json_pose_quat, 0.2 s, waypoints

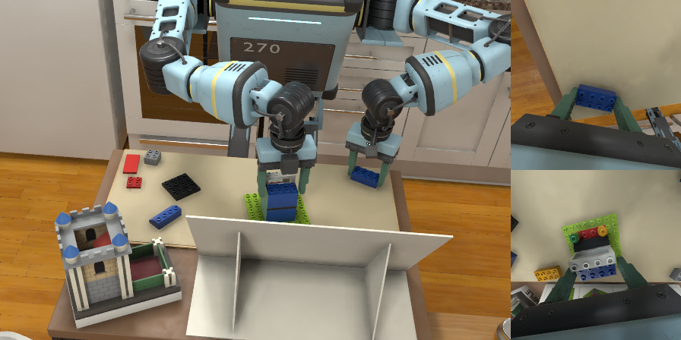R 562 15 99, 0 0 -100, -23 97 0, 74. L 414 215 28, 0 1 -100, -42 -91 -1, 62. Base. Camera 1503 -31 956, -76 -1 -65, -6 100 5
{"right": {"position": [0.562, 0.015, 0.099], "rotation": [0.001, -0.115, 0.993, -0.001], "gripper": 0.074}, "left": {"position": [0.414, 0.215, 0.028], "rotation": [0.005, -0.976, 0.218, 0.000], "gripper": 0.062}, "base": [0.000, 0.000, 0.000]}

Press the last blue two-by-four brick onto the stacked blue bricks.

{"right": {"position": [0.561, 0.015, 0.108], "rotation": [0.001, -0.113, 0.994, -0.001]}, "left": {"gripper": 0.053}}
